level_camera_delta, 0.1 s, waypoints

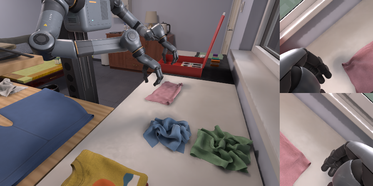R 58 299 694, -1 100 0, 94 1 -34, 33, tips 17 22 124, 26 72 125, 6 72 125, -15 72 121. L 198 298 1015, -2 100 -1, -90 -1 45, 33, tips 17 -22 124, 26 -71 125, 6 -72 125, -15 -72 121. Base. Camera 1199, 0 47 88, 100 0 0

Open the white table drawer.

R497497502500500499499t500500500i500500500m500500500r500500500 L497497501500500500499t500500500i500501500m500502500r500502500 B423500501
